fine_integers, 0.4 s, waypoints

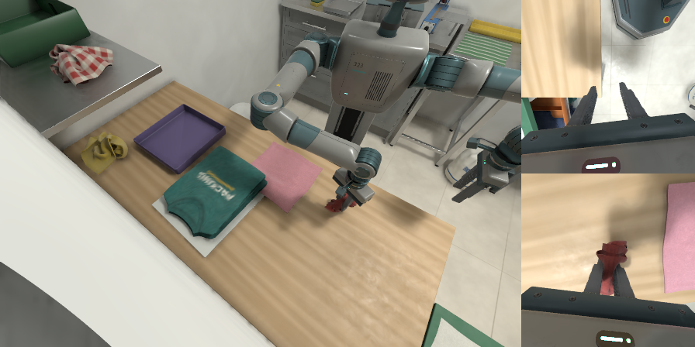R 575 41 55, 0 0 -100, -58 -81 0, 19. L 431 389 142, 0 0 -100, -99 11 0, 50. Base. Camera 1051 -77 839, -52 -22 -82, -38 93 -1
57529,4144,5453,29905,-9588,30,1907,43093,38933,14215,20993,-23357,-35,4982,0,0,0

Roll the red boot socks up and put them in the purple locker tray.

57471,4164,14315,29889,-9581,21,970,43046,38930,14155,20990,-23356,-34,4982,-1,-4,-2
